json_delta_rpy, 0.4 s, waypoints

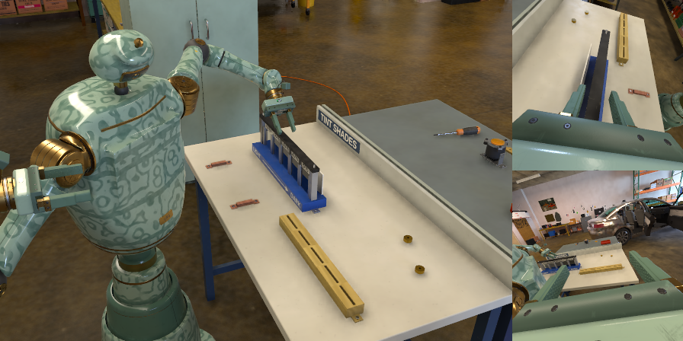R 255 -350 478, 59 81 -7, 81 -58 3, 110. L 250 572 196, 60 -48 -64, -63 -78 0, 44. Base. Camera 1016 -932 1025, -44 74 -51, 86 50 -2

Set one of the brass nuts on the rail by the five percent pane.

{"right": {"position": {"x": 0.2, "y": -0.1, "z": -0.1}}, "left": {"position": {"x": 0.2, "y": -0.1, "z": 0.0}}, "base": {"forward": 15.4, "left": -9.0, "turn_left": 0.0}}
